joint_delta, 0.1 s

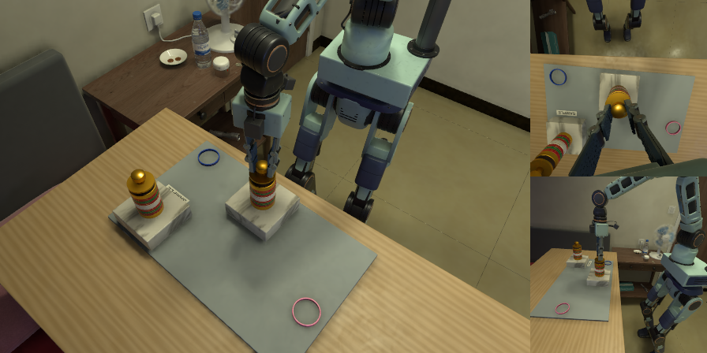R joints -16 29 -24 95 14 59 156, 539 -19 186, 0 0 -100, -20 98 0, 28. Torso joints 425. Base. Camera 1002 274 830, -53 -33 -78, -53 85 0

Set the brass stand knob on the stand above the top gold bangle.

R496501495499499501517472
